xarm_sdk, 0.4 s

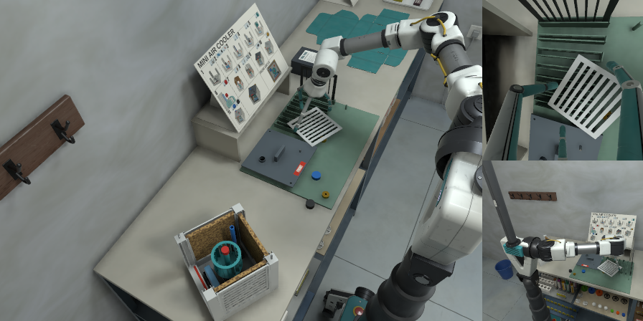R 567 -525 75, 26 -12 -96, -86 41 -29, 140, tips 0 -18 199, 91 53 196, -92 53 196. Base. Camera 148 586 1217, 36 -52 -78, -87 -49 -7
arm.set_servo_cartesian([566.8, -525.4, 75.3, -163.1, 0.0, -115.4])
arm.set_gripper_position(679)
arm.move_thumb(0.0, -17.9, 199.4)
arm.move_index(91.0, 52.5, 196.2)
arm.move_middle(-91.6, 52.9, 196.3)
base.move(0.0, 0.0, 0.0)

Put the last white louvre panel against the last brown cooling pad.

arm.set_servo_cartesian([562.2, -524.5, 55.5, -163.6, -0.2, -115.9])
arm.set_gripper_position(678)
arm.move_thumb(0.0, -17.8, 199.5)
arm.move_index(90.7, 52.7, 196.6)
arm.move_middle(-91.4, 52.9, 196.4)
